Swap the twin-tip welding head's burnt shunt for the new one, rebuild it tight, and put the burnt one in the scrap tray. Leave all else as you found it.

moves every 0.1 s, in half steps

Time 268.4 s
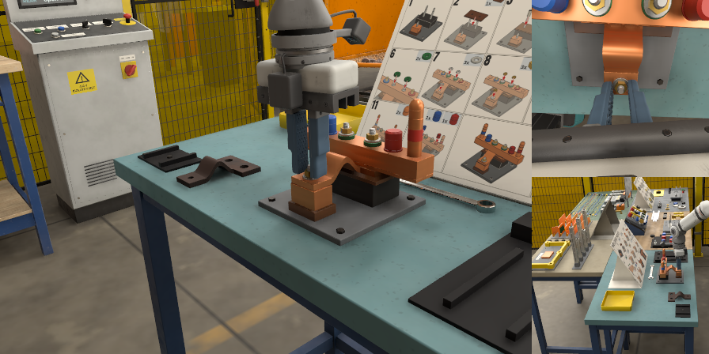C522 R511554387500600500578500438017e433445399

R500500500498376500500
R500498500498376500500
R500498500500376500500
R500500500500376502500
R500500500498378502500
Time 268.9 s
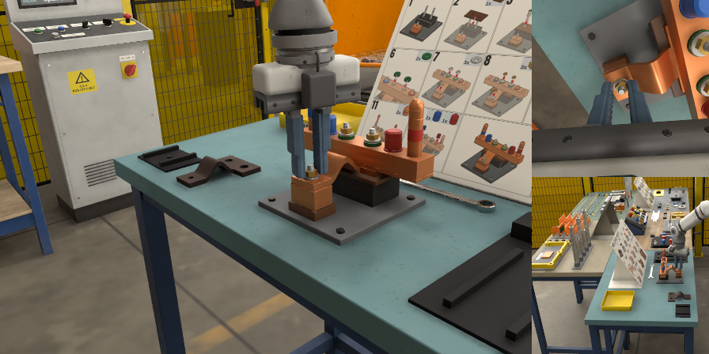C522 R511554387500600500595500531017e433445399

R500500500498378500500
R500498500500376500500
R498500500500376500500
R500500500500376500500
R500500500498378500500
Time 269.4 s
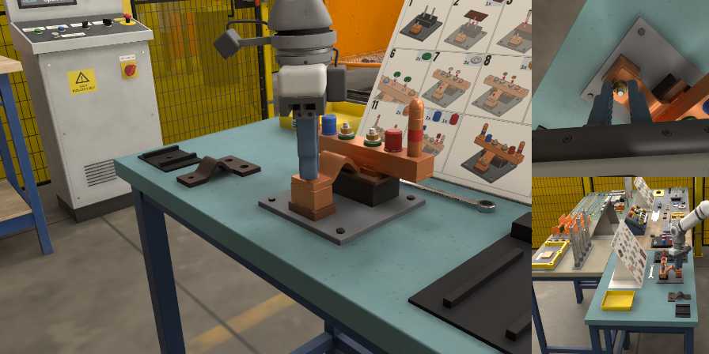C522 R511554387500600500505500600017e433445399

R500498498498378500500
R500500500498376500500
R500500500498376502500
R500500500498376502500
R500500500500376500500
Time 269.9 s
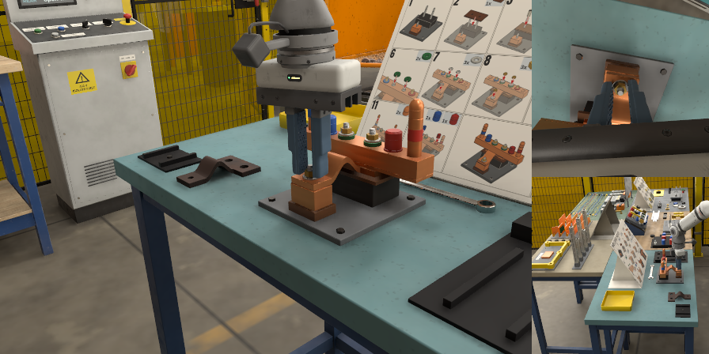C522 R511554387500600500414500551017e433445399

R498500500500376500500
R500498500500378500500
R500498500498378500500
R500500500498384500483
R500500500500424500500
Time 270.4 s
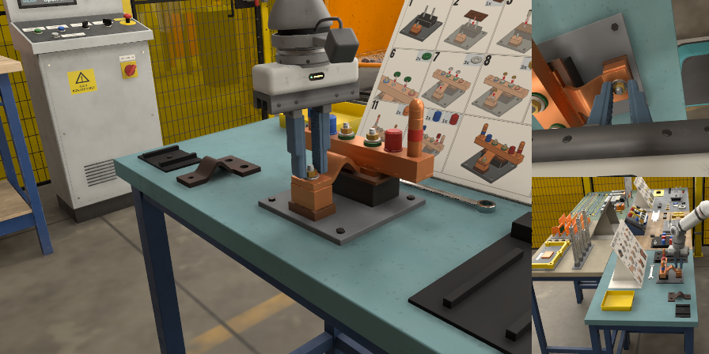C522 R511554387500600500409500458017e433445399

R500500500
R500500500500496500500
hold
hold
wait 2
R498500498500546500500
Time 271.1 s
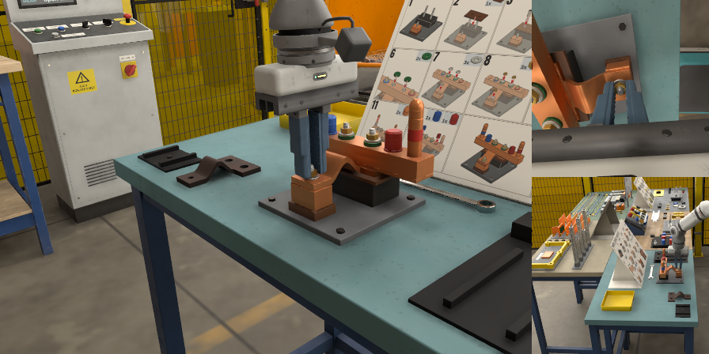C522 R511554387500600500415500447012e433445399

R498500498500592500500
R498500498502616500500
R498500500502618500500
R498500500500618500500
R498500500500618500500
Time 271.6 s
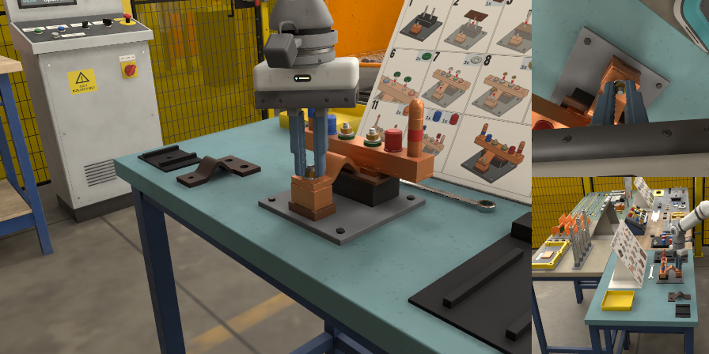C522 R511554387500600500406500535012e433445399

R498500500500618500500
R498500500502618500500
R498500498502618500500
R498500498502618500500
R498500498500618500500
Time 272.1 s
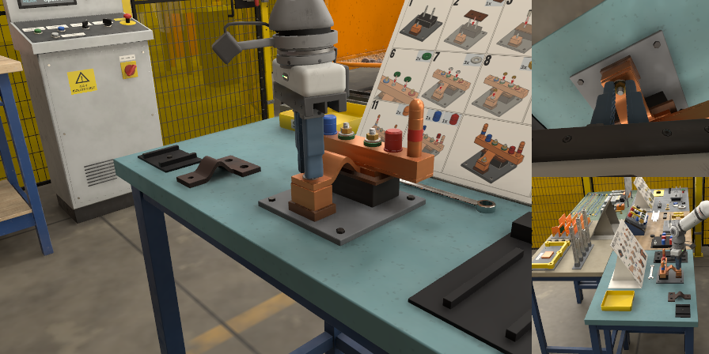C522 R511554387500600500483500599012e433445399

R498500498500618500500
R498500498500618500500
R498500498502618500500
R498500498502616500500
R498500498500616500500
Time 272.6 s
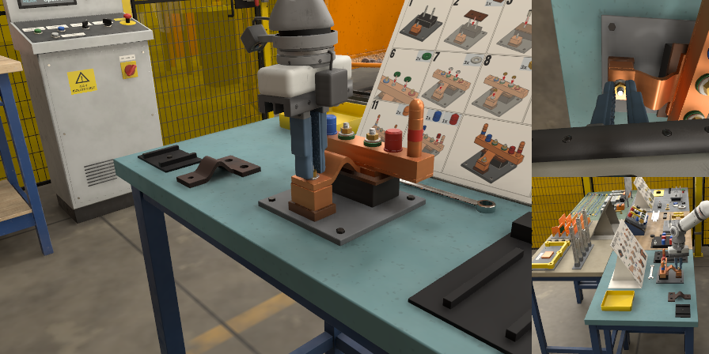C522 R511554387500600500570500572012e433445399

R498500498500618500500
R498500498500616500500
R498500498500600500500
R498500498500584500500
R498500498500576500500
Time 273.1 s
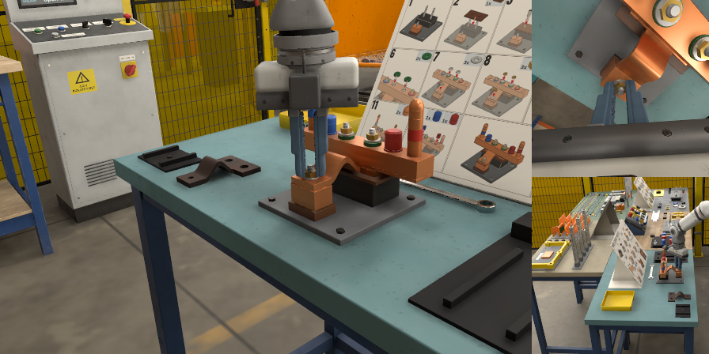C522 R511554387500600500598500479012e433445399

R498500498502576500500
R498500498502576500500
R498500500500572500500
R498500500500548500500
hold
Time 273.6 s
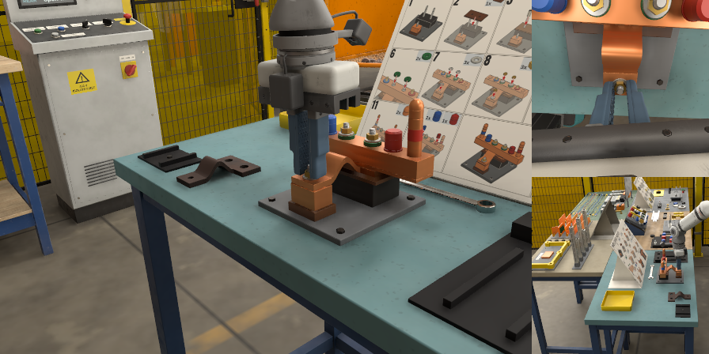C522 R511554387500600500570500428014e433445399

hold
hold
R500500500498500500510
R500500500500500500505
hold
hold
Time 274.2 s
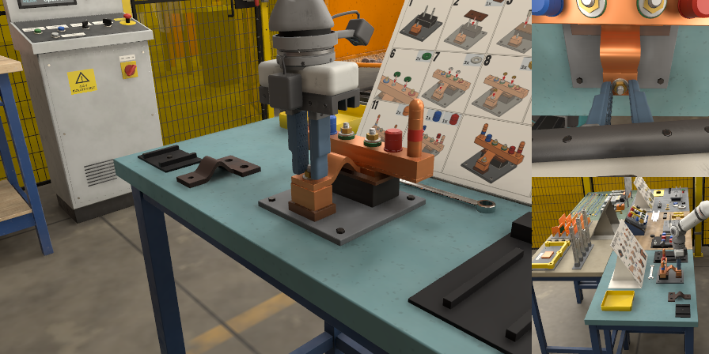C522 R511554387500600501568501427018e433445399

R500490500
R500472500
R492466511498478500500
R475474532498438500500
R461486550500404500539
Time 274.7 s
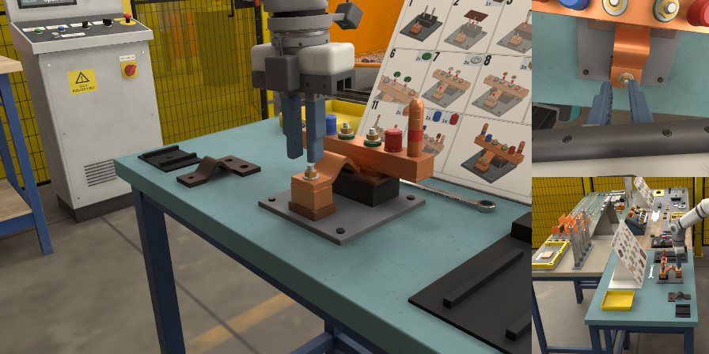C522 R509549389500600500581500441018e430442401

R456492557500388500500
R454498559500384500500
R455502561500382500500
R455504561500382502500
R455504561498382502500
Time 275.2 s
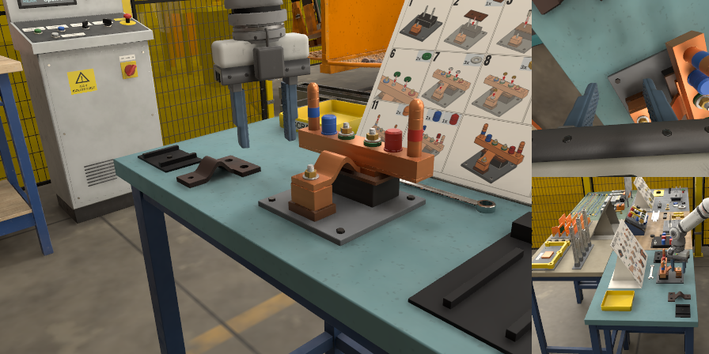C522 R497549405500600500592500538056e422435408

R455506561498384500500
R455508561500384500500
R454510559500382502500
R454514559500382502500
R456518559500384500500
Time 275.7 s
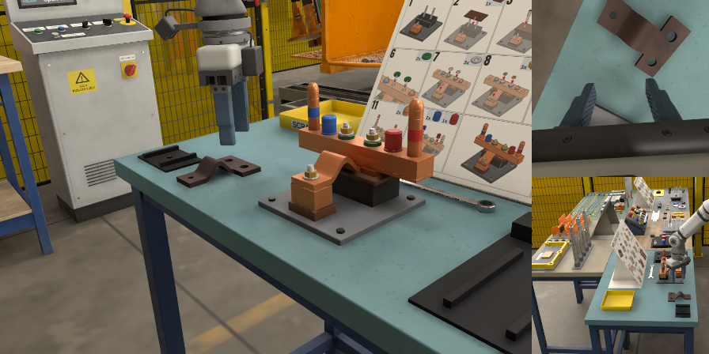C522 R486551420500600500514500599057e415431414

R456524557500384500500
R464530546500398502500
R478536530500422502500
R490530514500454500500
R495516505500480500500
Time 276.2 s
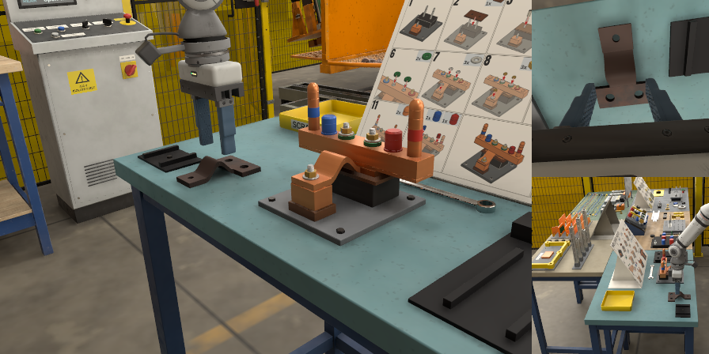C522 R478559430500600500441500580057e416432419

hold
hold
hold
R502514500500500500492
R502528500
R502532500
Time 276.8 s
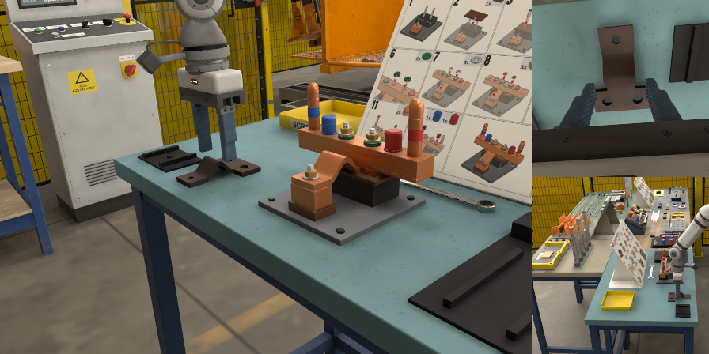C522 R478562430500600500439500579057e418433419

R500526500
R500520500
R500520500
R500514500
hold
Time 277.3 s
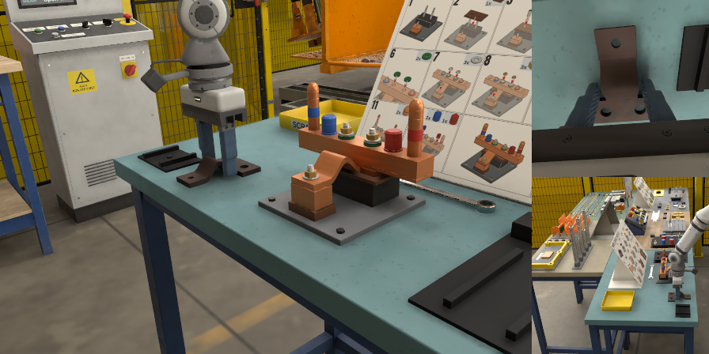C522 R478568430500600500439500579049e421436420

hold
R500498500500500500460
R500498500500500500460
R500500500500500500460
R500500500500500500462
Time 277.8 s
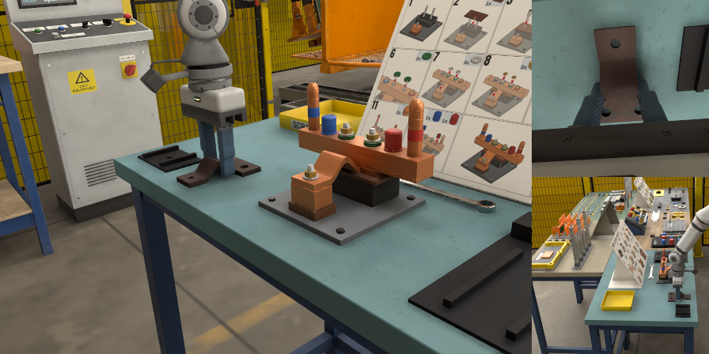C522 R478567430500600500439500579038e421436420

hold
hold
R503482504
R510464513
R529452534
R549454557
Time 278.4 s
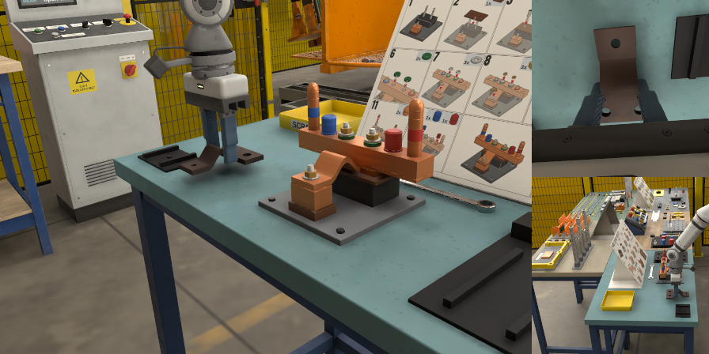C522 R480563432500600500439500579038e419434421

R566464575
R571472582
R573478584
R574482586
R574486586
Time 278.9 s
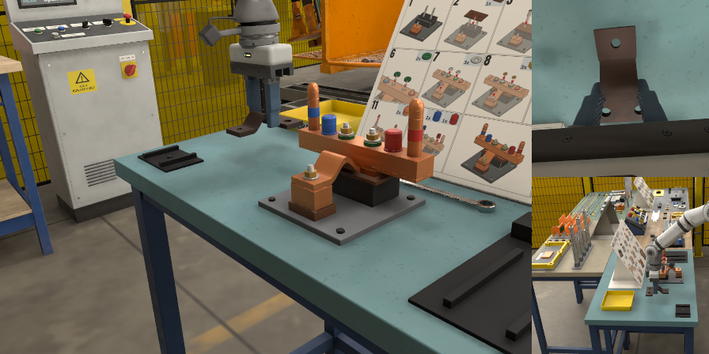C522 R497556452499600500439500579038e427442430

R574490586
R573492584
R574494586
R571496584
R569500579
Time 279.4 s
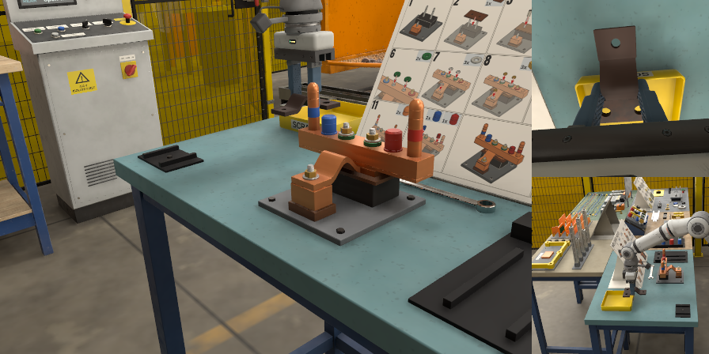C522 R515554474499600500439500579038e439458442

R554502561
R537504543
R519502521502502498500
hold
hold
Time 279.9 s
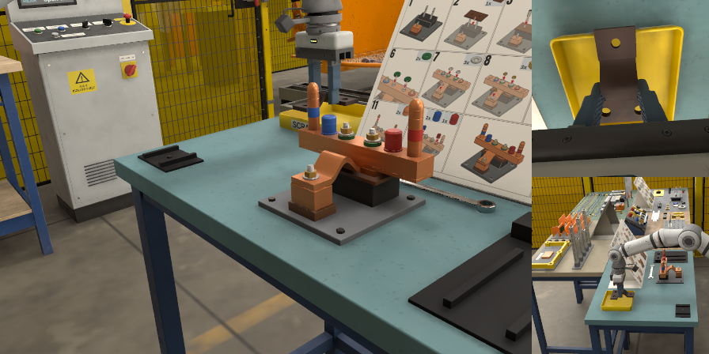C522 R526556486500600500439500579038e445470447

hold
hold
hold
R518504513
R532518525
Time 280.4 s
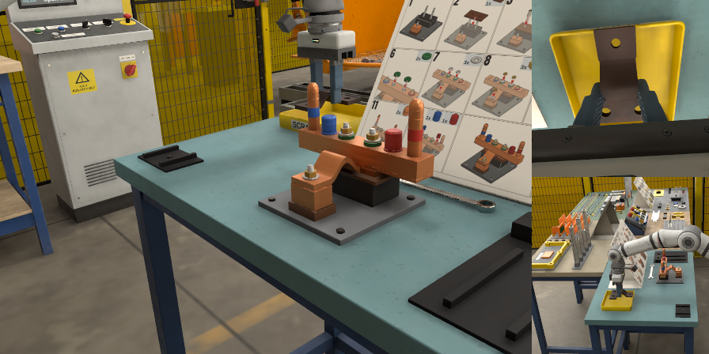C522 R528556487500600500439500579038e446471448

R528542522
R511554506
R500542498
R498526498
R498510500
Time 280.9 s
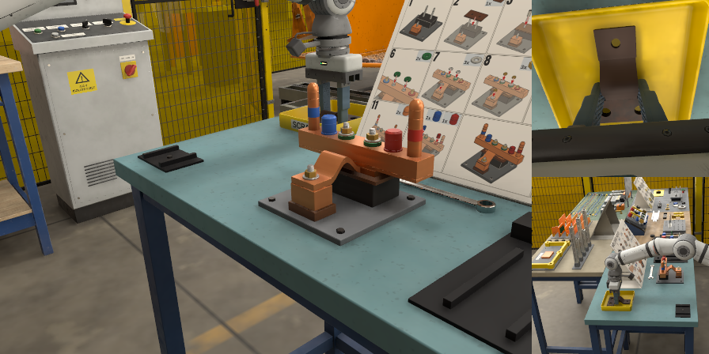C522 R530567489500600500439500579038e450481450

hold
R500500500
hold
R500502500500500500512
hold
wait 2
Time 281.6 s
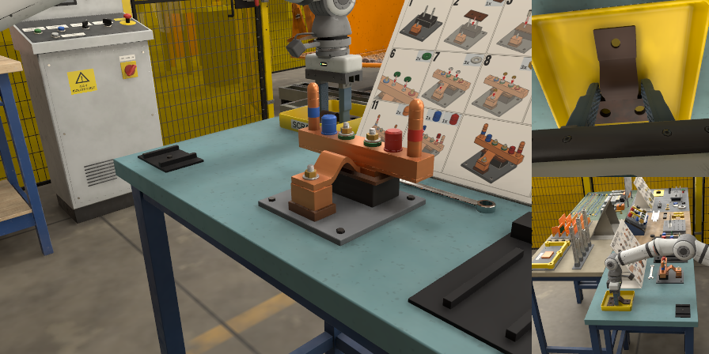C522 R530567489500600500439500579050e450481450

hold
hold
R500496500
R500482500
R500464500
R498444498
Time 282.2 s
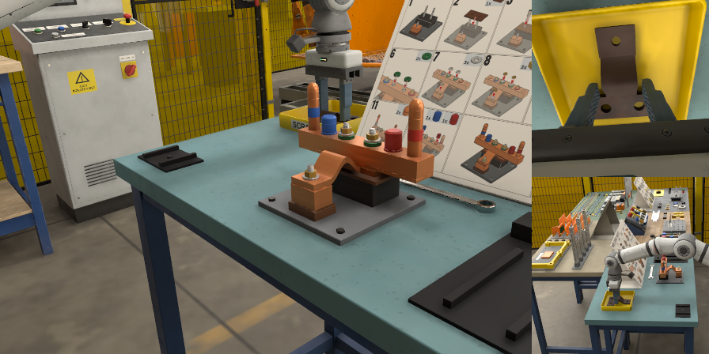C522 R530563489500600500439500579050e449480450

R495430497500500500540
R489412494500500500540
R480398491500500500540
R470394486500500500540
R461398482500500500540
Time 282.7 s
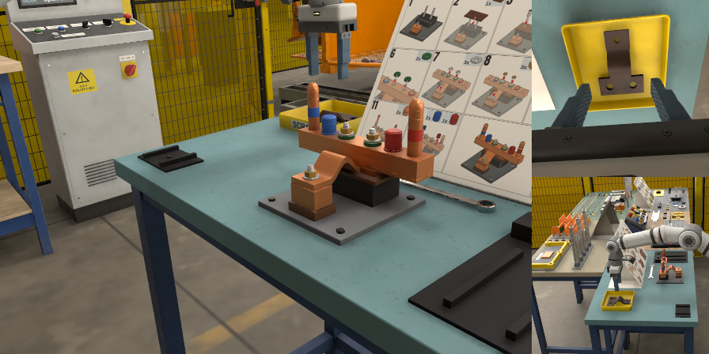C522 R527541487500600500439500579074e444467447

R450408475498500500536
R443422472
R446448476
R459474482
R478492489
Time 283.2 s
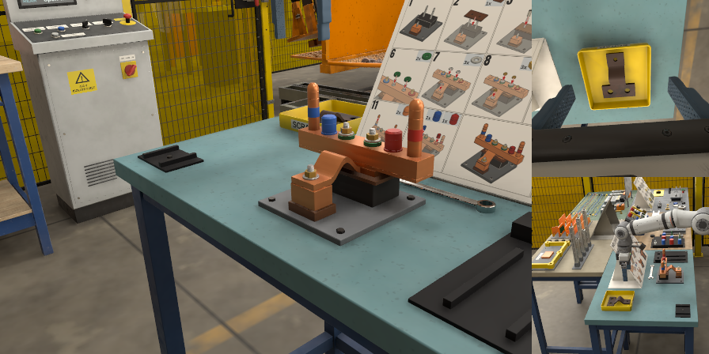C522 R514525481501600500439501579110e431450442

hold
hold
hold
hold
hold
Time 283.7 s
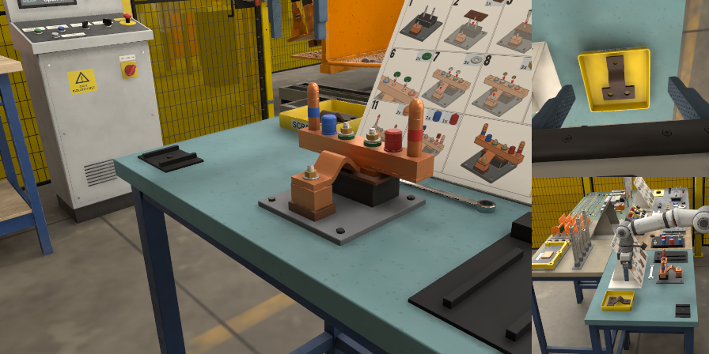C522 R513524481500600500439500579110e431449441

hold
hold
hold
hold
hold
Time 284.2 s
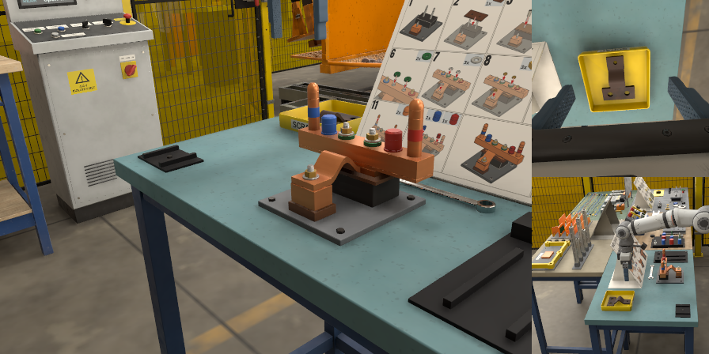C522 R513524481500600500439500579110e431449441

done
